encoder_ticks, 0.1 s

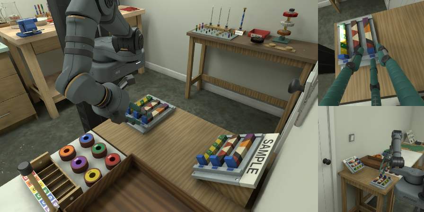R joints -2 63 43 102 -5 88 -40, 407 -134 67, 3 67 -74, 86 36 35, 40. Torso joints 732. Base. Camera 829 -522 531, -52 61 -59, 76 64 -1
2027,2770,2534,3209,1990,3052,1593,40,732,0,0,2048

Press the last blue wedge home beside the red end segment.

2067,2732,2489,3187,1947,3138,1580,40,732,0,0,2048
